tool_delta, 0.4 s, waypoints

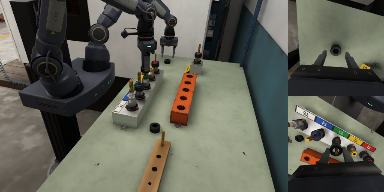R 9 350 808, 0 100 -1, -25 1 97, 41. L 163 467 1261, 0 100 0, 98 0 -18, 61. Base. Camera 1369, 0 53 85, 100 -1 0

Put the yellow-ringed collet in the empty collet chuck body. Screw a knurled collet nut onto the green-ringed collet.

R500500540499500500460 L499500500500500501500 B500500500
